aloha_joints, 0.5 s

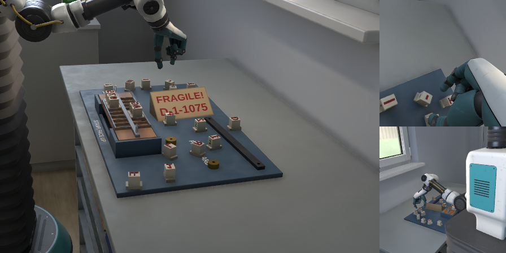R joints 36 -6 77 18 -85 -39, 595 -109 107, 0 -1 -100, 72 70 -1, 25, tips 15 19 124, 15 75 125, 6 44 74, -10 41 66, -22 39 60. Torso joints 412. Base. Camera 427 -1546 548, 16 90 -41, 99 -15 5
[0.633, -0.111, 1.352, 0.318, -1.484, -0.678, 0.26, 0.015, 0.019, 0.124, 0.015, 0.075, 0.125, 0.006, 0.044, 0.074, -0.010, 0.041, 0.066, -0.022, 0.039, 0.060, 0.412, 0.000, 0.000, 0.000]

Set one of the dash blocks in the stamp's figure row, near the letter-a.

[0.676, -0.123, 1.156, 0.346, -1.352, -0.766, 0.26, 0.015, 0.019, 0.124, 0.015, 0.075, 0.125, 0.007, 0.043, 0.074, -0.010, 0.041, 0.066, -0.022, 0.039, 0.060, 0.412, 0.000, 0.000, 0.000]
